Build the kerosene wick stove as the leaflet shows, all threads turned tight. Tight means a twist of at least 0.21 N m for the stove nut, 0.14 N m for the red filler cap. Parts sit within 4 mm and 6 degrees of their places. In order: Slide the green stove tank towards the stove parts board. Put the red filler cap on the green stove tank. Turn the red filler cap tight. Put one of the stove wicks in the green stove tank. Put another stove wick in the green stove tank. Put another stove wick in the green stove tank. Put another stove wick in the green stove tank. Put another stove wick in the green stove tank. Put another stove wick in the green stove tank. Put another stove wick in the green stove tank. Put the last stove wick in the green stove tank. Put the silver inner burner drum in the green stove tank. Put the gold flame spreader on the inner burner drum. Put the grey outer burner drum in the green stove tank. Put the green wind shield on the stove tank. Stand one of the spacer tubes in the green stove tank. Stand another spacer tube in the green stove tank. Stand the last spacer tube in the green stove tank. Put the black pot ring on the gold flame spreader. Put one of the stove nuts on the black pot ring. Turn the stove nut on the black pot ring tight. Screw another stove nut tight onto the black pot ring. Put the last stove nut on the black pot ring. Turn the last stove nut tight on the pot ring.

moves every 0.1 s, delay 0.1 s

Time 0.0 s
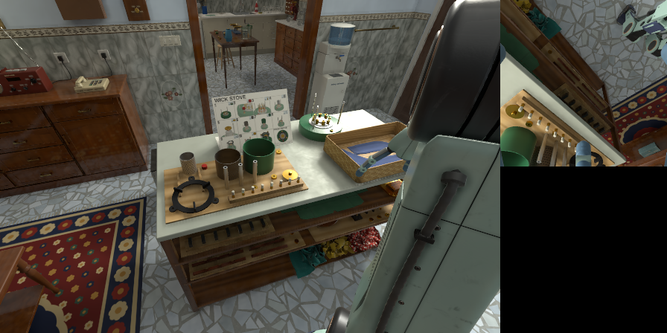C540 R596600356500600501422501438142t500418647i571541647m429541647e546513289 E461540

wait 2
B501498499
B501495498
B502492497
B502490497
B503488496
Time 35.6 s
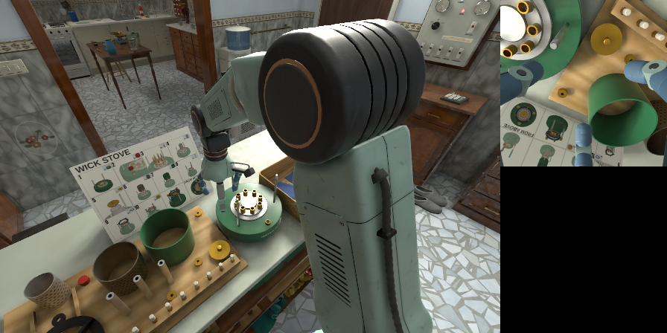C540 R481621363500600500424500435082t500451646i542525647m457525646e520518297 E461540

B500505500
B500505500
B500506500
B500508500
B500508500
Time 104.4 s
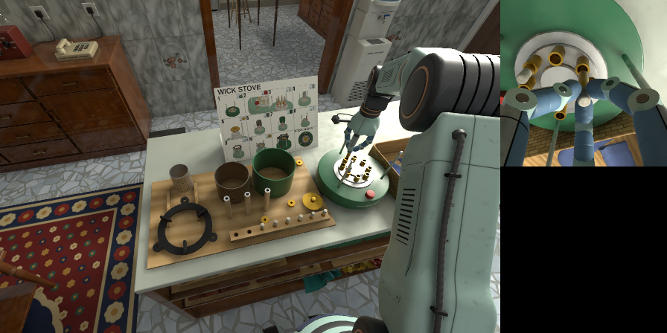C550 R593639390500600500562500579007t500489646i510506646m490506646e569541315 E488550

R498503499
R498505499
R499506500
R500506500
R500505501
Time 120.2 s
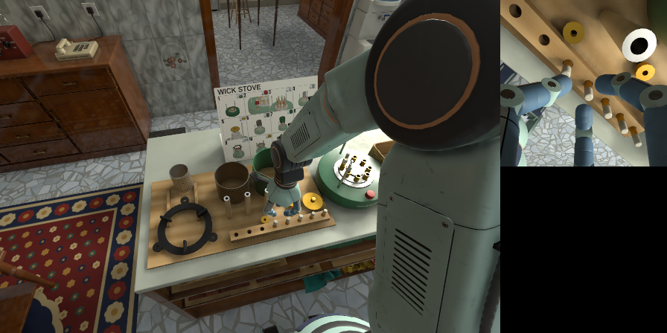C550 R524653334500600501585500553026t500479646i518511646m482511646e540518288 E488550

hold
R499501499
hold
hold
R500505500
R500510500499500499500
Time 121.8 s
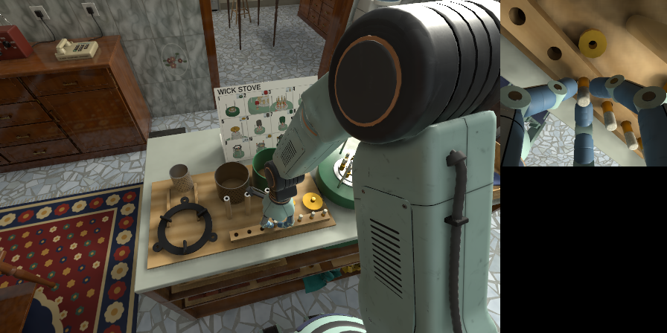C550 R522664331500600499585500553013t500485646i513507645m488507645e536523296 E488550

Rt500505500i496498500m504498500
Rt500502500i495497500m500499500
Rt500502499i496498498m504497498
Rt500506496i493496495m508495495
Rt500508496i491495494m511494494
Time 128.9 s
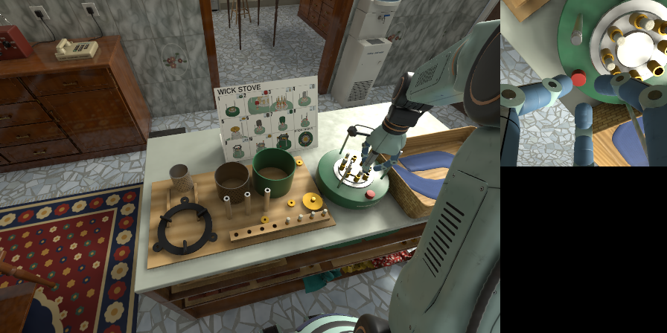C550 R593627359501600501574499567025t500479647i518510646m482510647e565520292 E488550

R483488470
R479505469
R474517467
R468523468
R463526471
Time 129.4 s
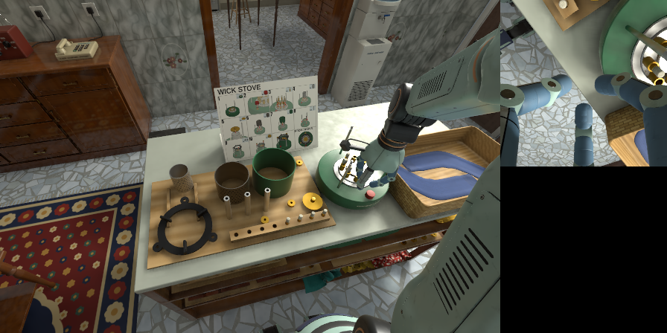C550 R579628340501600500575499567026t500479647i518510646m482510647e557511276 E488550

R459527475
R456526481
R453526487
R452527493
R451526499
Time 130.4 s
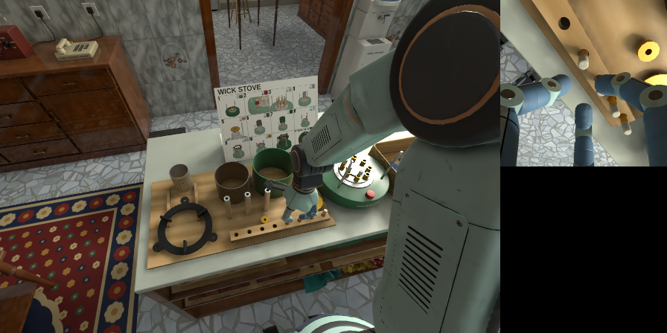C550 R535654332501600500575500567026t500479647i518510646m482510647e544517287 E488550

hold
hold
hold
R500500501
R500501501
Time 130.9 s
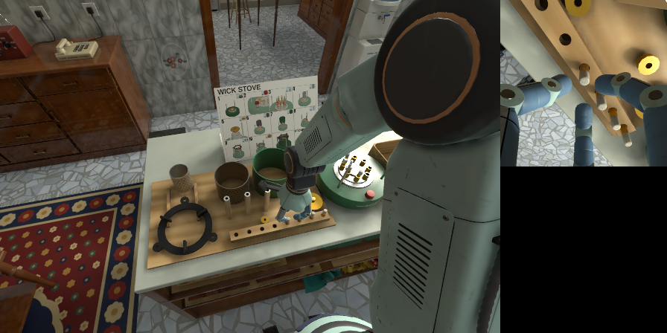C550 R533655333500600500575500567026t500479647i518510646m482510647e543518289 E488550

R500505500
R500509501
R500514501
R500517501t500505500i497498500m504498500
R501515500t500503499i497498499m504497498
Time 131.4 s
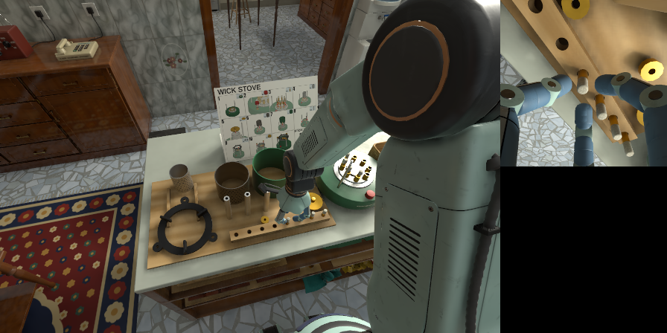C550 R533661334500600500575500567024t500479647i518510646m483510647e542521294 E488550

R500510500t500503500i498499500m503498500
R500505499t500502499i497498499m503498499
Rt500501501i499499501m500500501
Rt500502499i497498499m503499499
Rt500502501i499499501m502499501
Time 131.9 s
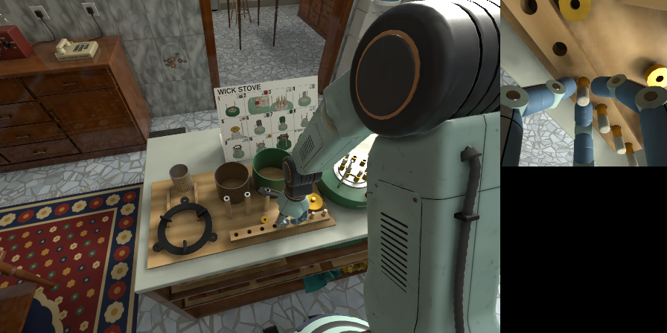C550 R533663333500600500575500567016t500483646i514508646m486508646e541523297 E488550

Rt500504500i496498500m504498500
hold
Rt500505500i496498500m504497500
Rt500505500i496498500m504497500
Rt500501499i498499499m502499499
Rt500504497i494496496m506496496
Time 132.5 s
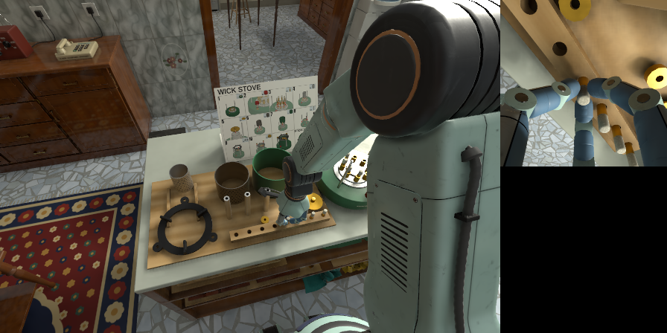C550 R533663333500600500575500567008t500488647i511506647m490506648e541523296 E488550

Rt500507495i490494493m510494493
R500499501t500508496i490494494m511494493
R500492500t500508496
R500483501
R503472505m509494494
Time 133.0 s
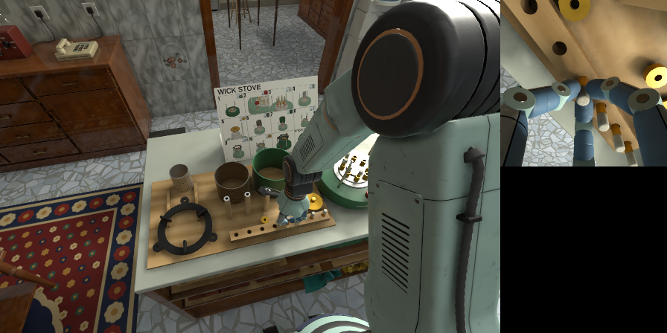C550 R533661333500600500575500567007t500488646i510505646m491506646e542521293 E488550

R507464511500502500500
R513462521500507500500
R519464530500511500500
R524468535500514500500
R528469536500516500500
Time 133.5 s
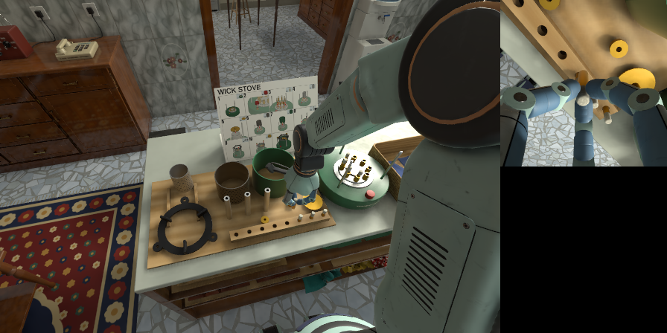C550 R538644342500600500580500560007t500488646i510505646m491505646e546516286 E488550

R530471535500516500500
R531471534500517499500
R533472532500517499500
R534472530500516499500
R536473528500517500500
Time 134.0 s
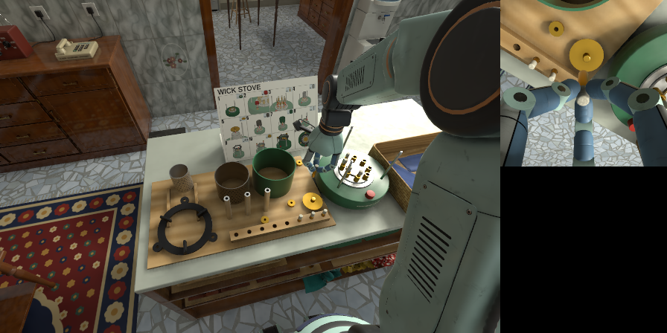C550 R555627361500600500595500532007t500488646i510505646m491505646e552517289 E488550

R537477526501517500500
R539489524501517499500
R541501523500517499500
R544510521500517499500
R547515519500518499500
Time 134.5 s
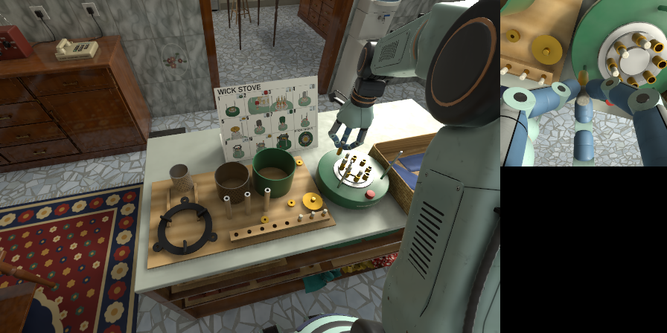C550 R576619375500600500600500500007t500488646i510505646m491505646e559522297 E488550

R547520516501517500500
R544526513501516500500
R538531510501511499500
R531533507500506499500
R519527504
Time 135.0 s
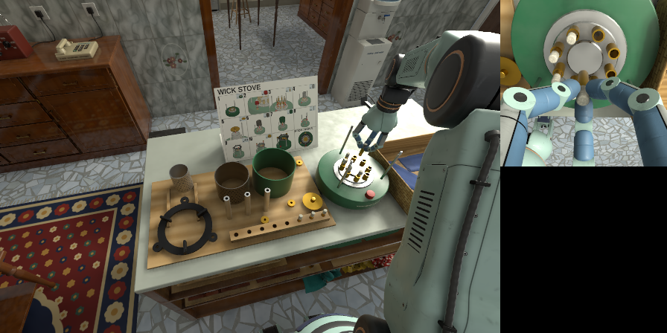C550 R600631383499600500596501471007t500488646i510505646m491505646e571534308 E488550

R509518502501501499500
R503510500
hold
hold
hold
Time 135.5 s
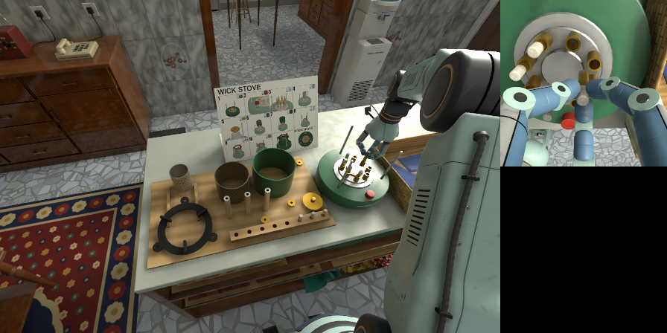C550 R606640384500600501595500469007t500488646i510505646m491505646e575539312 E488550

R500500501
R502500502
R503500504
R504501504
R504501504
R504501505
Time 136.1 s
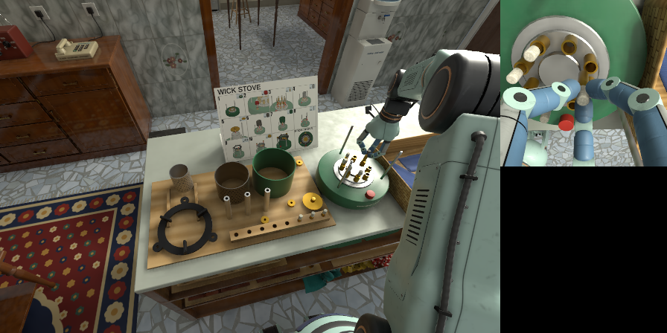C550 R607640386500600501595500469007t500488646i510505646m491505646e576541313 E488550

R504501504
R503502503
R501504501
R500506500
R499506500
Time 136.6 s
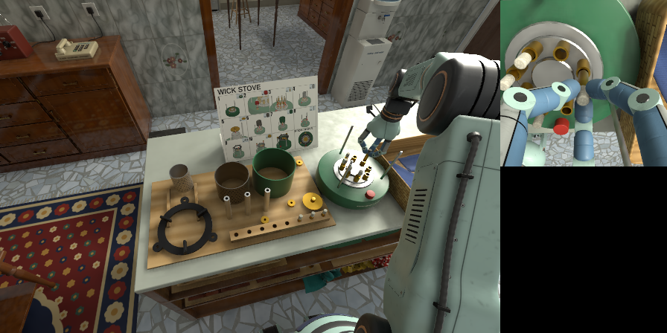C550 R608641387500600501595500469007t500488646i510505646m491505646e577543315 E488550

R499506500
R500505500
R500505500
R500505500
R500506500
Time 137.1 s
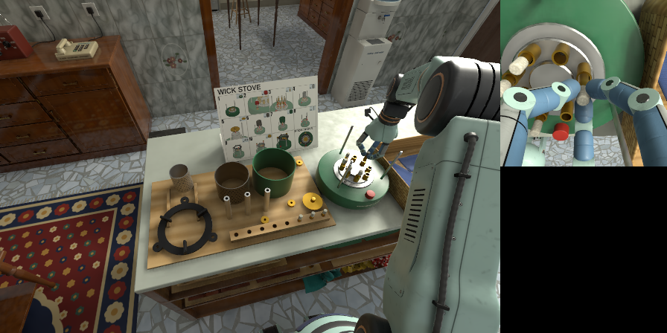C550 R608644387500600501595500469007t500488646i510505646m491505646e577544315 E488550

R500506500
R500506500t500508496m508494495
R500506500
R500505500
hold
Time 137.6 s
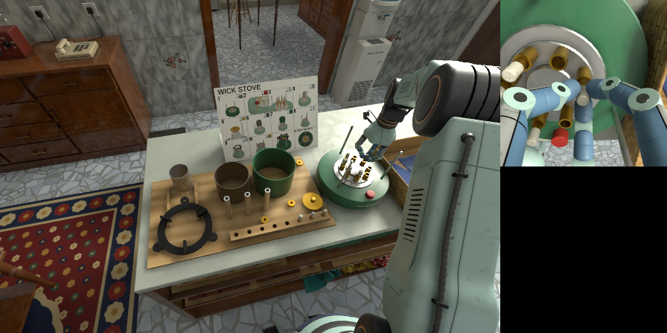C550 R608647387500600501595500469007t500488646i510505646m491505646e577545316 E488550

hold
Rt500506497i493496496m506495496
Rt500502499i498499499m502498499
Rt500499500i501501500m499501500
Rt500497500i503501500m497502500
Rt500495500i504502500m496502500
Rt500493500i507504500m493504500
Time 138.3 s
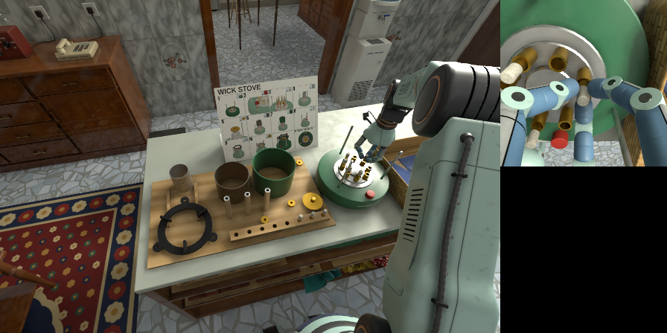C550 R608648387500600501595500469013t500485646i512507646m488507646e577545316 E488550

hold
Ri504502501
R500498500m499501501
R500491500
R498482501
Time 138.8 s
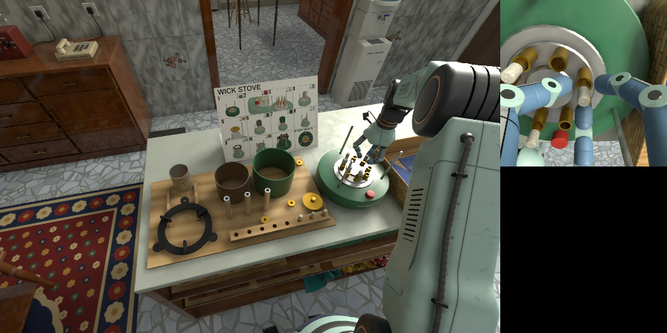C550 R608647387500600501595500469025t500479646i518510647m482510647e577545316 E488550

R490474501
R479469501500499500500i500501500m499500500
R466472501500498500500
R455478500499498500500
R449486497499497501500
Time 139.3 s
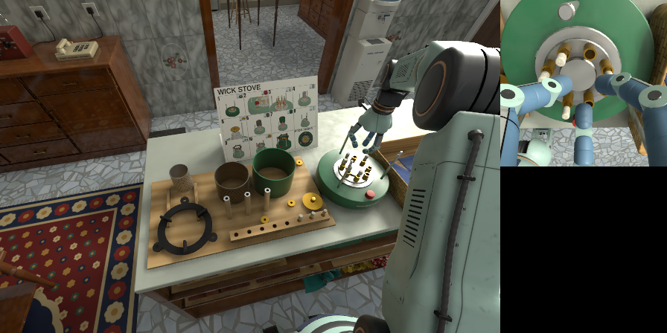C550 R597633388501600501596500471025t500479646i518511647m482510647e572538312 E488550

R448492494500497501500
R448499488500497500500
R451505483499497500500
R454512477499497501500
R458517472500497501500
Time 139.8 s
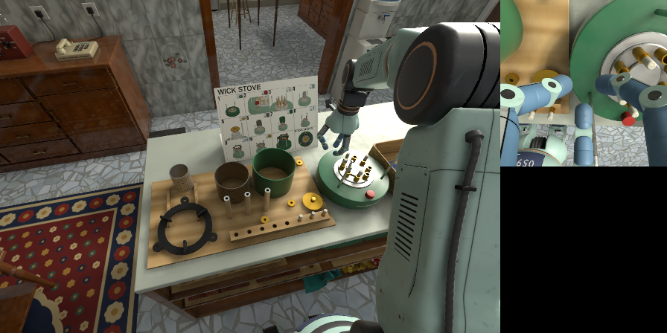C550 R567633380500600500597500477025t500479646i518511647m482510647e557529305 E488550

R463518467500496501500
R467518463500496500500
R472519459499497500500
R476520456499498501500
R481521455500497501500
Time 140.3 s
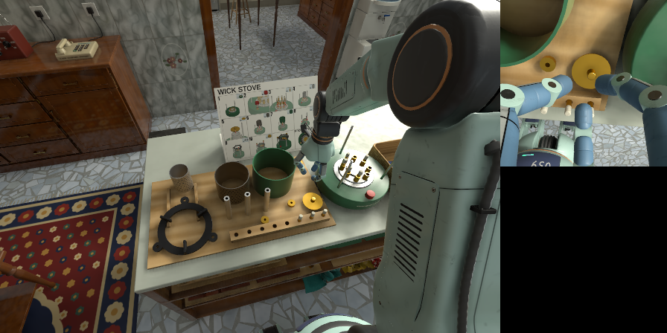C550 R551642362500600500598500482025t500479646i518511647m482510647e551523298 E488550

R484522454
R488521456499498500500
R492518462499498500500
R495513471
R498508482
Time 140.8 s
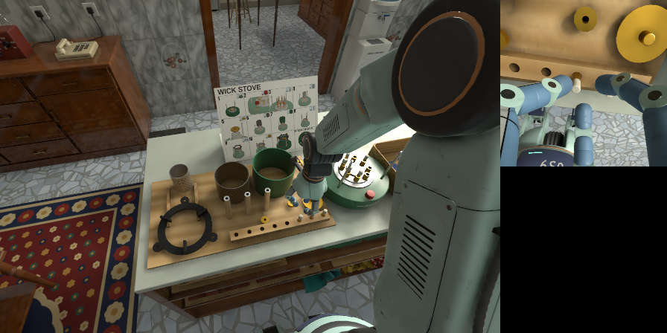C550 R543654338500600500599500486025t500479646i518511647m482510647e547519291 E488550

R499504491
hold
hold
hold
R501505501
R501510501
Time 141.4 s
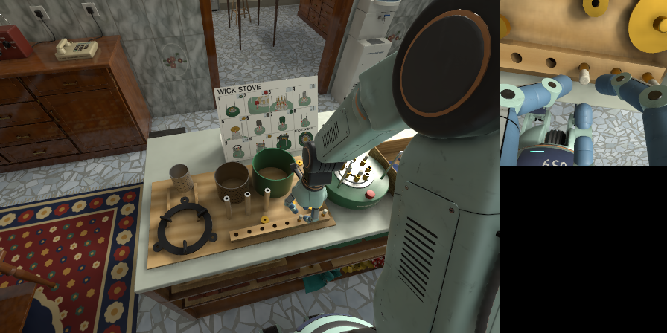C550 R543655336500600500599500486025t500479646i518511647m482510647e547519291 E488550

R500515501
R500518501t500504501i496498500m504498500
R500515501
R500510500t500501500i497498499m503498499
Rt500505498i492495497m508495497
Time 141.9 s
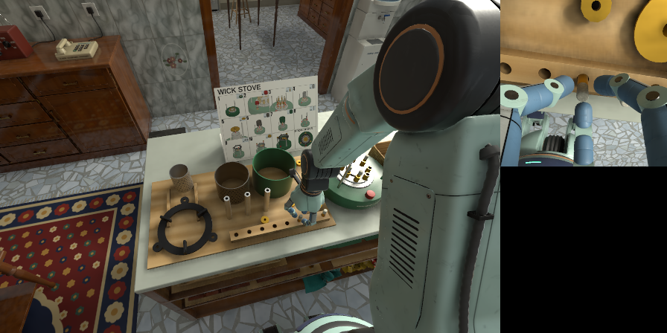C550 R543663336500600500599500486019t500483647i515509647m485509647e546523297 E488550

R500502499t500501500i500499500m501500500
hold
R500500500t500503501i498499501m502499501
Rt500505500
Rt500506500i496498500m504497500
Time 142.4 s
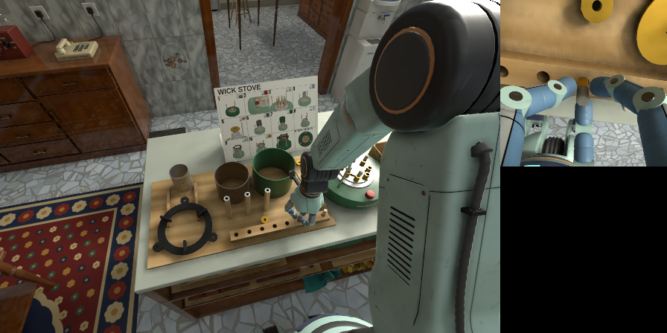C550 R543663336500600500599500486013t500485647i512507647m488507647e546523298 E488550

Ri496497500m505497500
Rt500503498i497498498m503498498
Rt500505496i493496495m508495495
Rt500509495i489494493m511493493
Rm511493493
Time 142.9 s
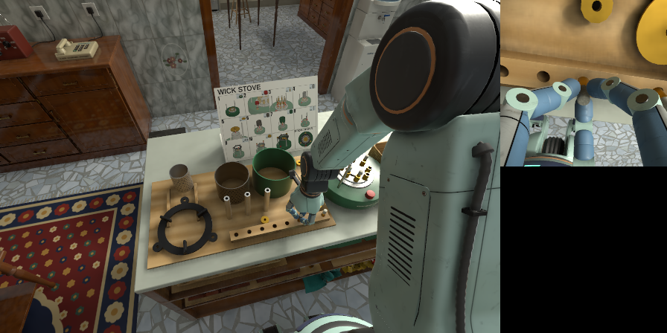C550 R543663336500600500599500486008t500488647i510506647m490506647e546523298 E488550

R500495500
R500487500
R503475500
R508463499m510494494
R515457497
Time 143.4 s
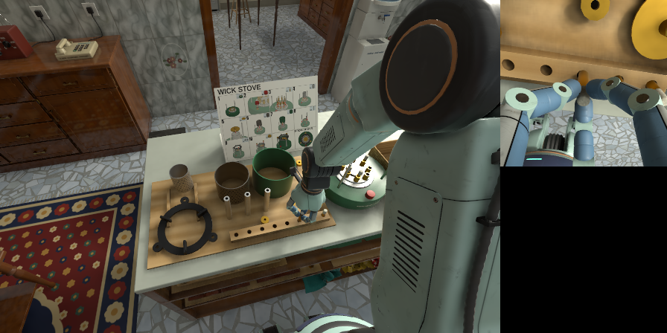C550 R544658336500600500599500486007t500488646i510506646m490506646e547520293 E488550

R524458495
R534466496
R543478497
R549487500
R551491504
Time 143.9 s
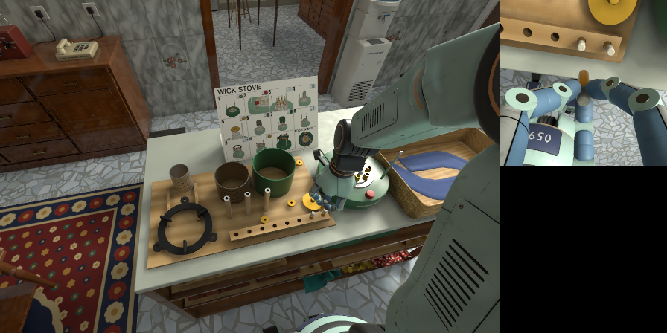C550 R559638334500600500599500486007t500489646i510506646m490506646e552512276 E488550

R552492510500500500500
R550493517
R548494524
R544494531
R539493537
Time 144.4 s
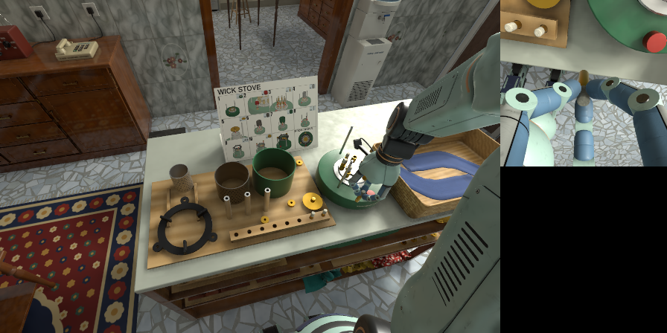C550 R589633342499600500599501486007t500489646i510506646m490506646e563515284 E488550

R534492541
R528494544
R522499544
R516507541
R512517537
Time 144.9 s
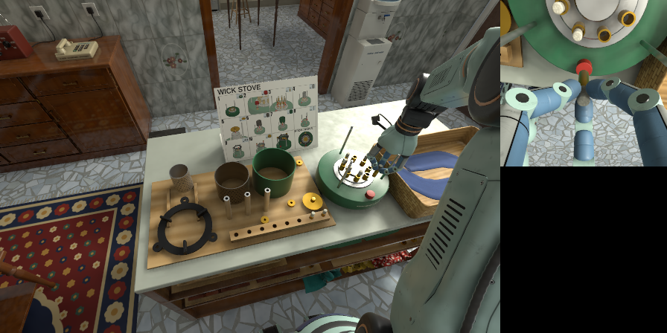C550 R604630363499600500599501486007t500489646i510506646m490506646e571524297 E488550

R508521528
R504519516
R501513506
R500506501
hold
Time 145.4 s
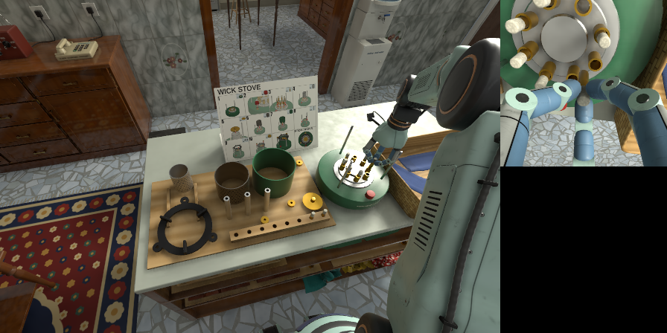C550 R608639376499600500599501486007t500489646i510506646m490506646e575535308 E488550

hold
hold
R502500502
R503500504
R504501504
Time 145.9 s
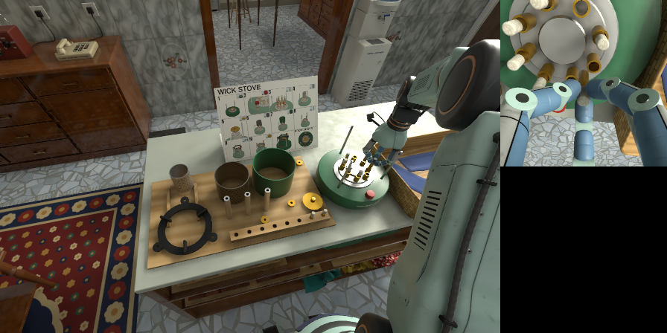C550 R608639376500600500599500486007t500489646i510506646m490506646e576535308 E488550

R504501504
R504501504
R503501504
R502502503
R501504502
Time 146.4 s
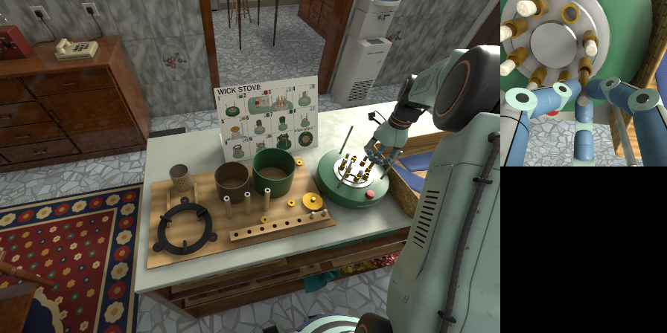C550 R610640378499600500599501486007t500489646i510506646m490506646e577537310 E488550

R501505501
R500505500
R500506500
R500506500
R500505500
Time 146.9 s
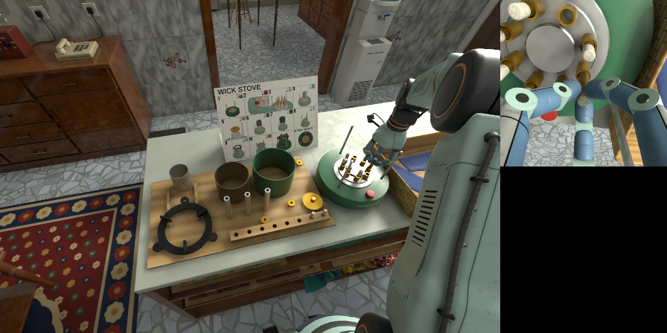C550 R610643379499600500599501486007t500489646i510506646m490506646e577539311 E488550

R500505500
R500506500
R500506500
R499506500
R499506500
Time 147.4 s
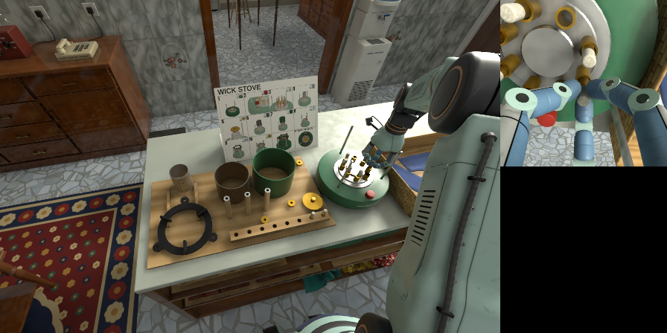C550 R610646379500600500599500486007t500489646i510506646m490506646e578540312 E488550

R500505500
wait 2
R500501500i491495495m510493494
Rt500504498i495498498m505497497
Rt500499500i501500500m499500500
Rt500497500i502501500m498501500
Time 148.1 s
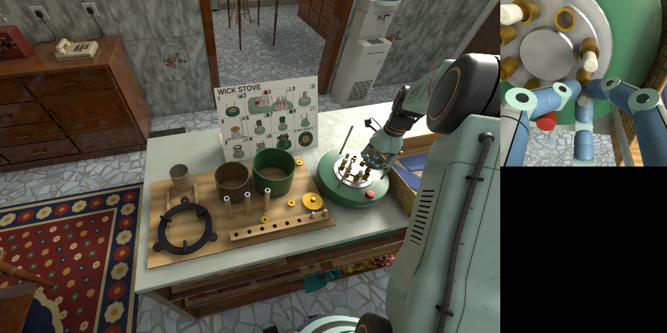C550 R610647379500600500599500486007t500488646i510506646m490506646e578540312 E488550

Rt500496500i504502500m496502500
Rt500494500i506503500m494503500
Ri505503500
Rm497502500
hold
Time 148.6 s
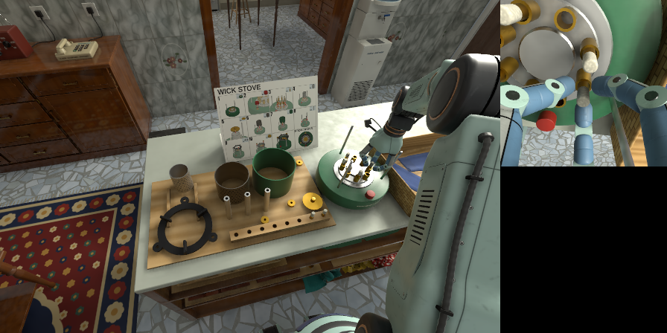C550 R610648379500600500599500486020t500482647i516509646m484509646e578540312 E488550

R500495500
R500487499
R499477495
R498470488t500498500i501501500m498501500
R496466479
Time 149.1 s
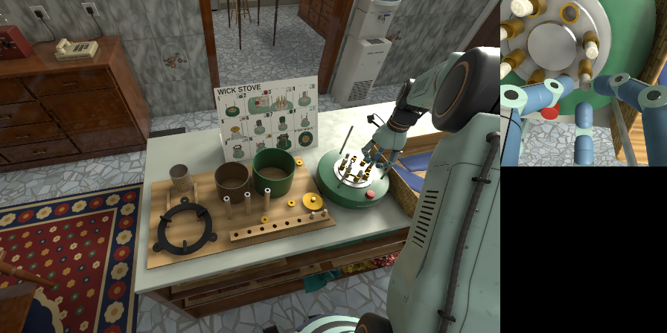C550 R610641377500600500599500486022t500481647i517509646m484510646e577538310 E488550

R493468472
R491478469
R490492470
R487504469
R482512465
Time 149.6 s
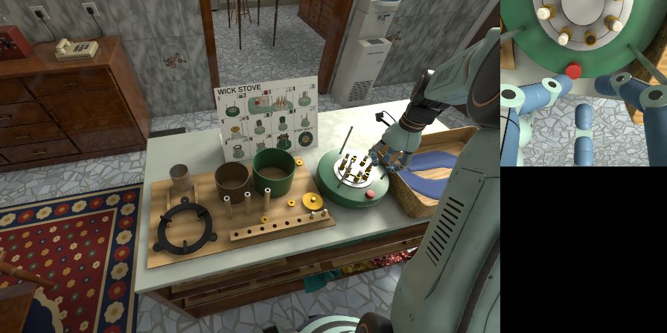C550 R605630362500600501599500486025t500479647i518510646m482511646e571524297 E488550

R476517463
R471518464
R466518469
R462519473
R459519479
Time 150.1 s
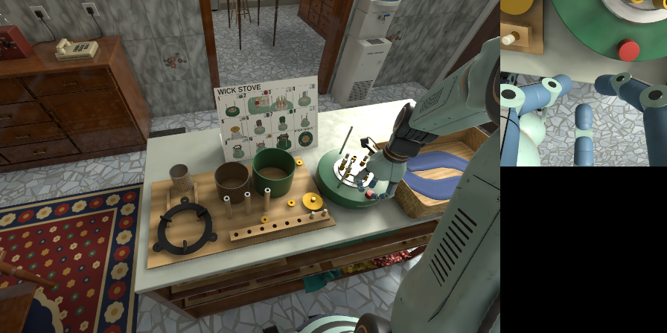C550 R590639343500600501599500486025t500479647i518510646m482511646e564517287 E488550

R457519485
R454520490
R454520494500500500500
R456518498
R461516501
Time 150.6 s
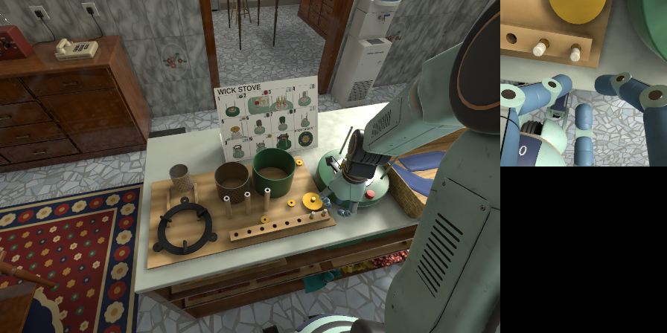C550 R566650337501600500599499486025t500479647i518510646m482511646e556517287 E488550

R470513503
R480509503
R489504501
hold
hold
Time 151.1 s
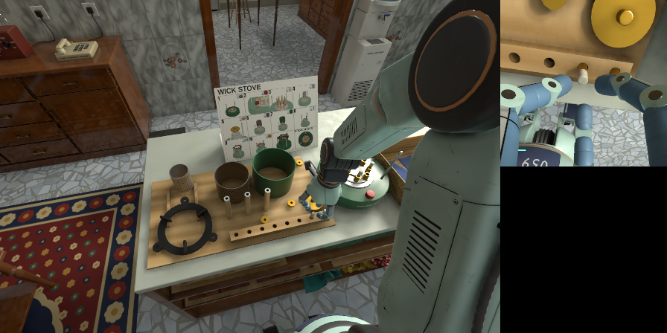C550 R554655338500600500599500486025t500479647i518510646m482511646e551519292 E488550

R500501501
R500505501
R501510501
R501515501
R500517500t500504500i497498500m504498500
